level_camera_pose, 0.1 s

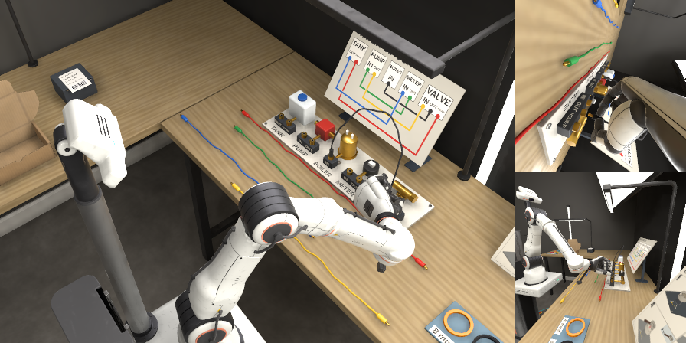R 339 1287 1043, 60 39 70, -75 -2 66, 0, tips 24 51 155, 28 77 157, 9 64 89, -14 61 80, -31 59 72. Base. Camera 1373, -2 75 66, 100 3 0
R585822511560539570425498566000t500500500i500500500m500500500r500500500l500500500 B500500500

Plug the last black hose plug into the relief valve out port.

Rt502512495i501488492l501500500
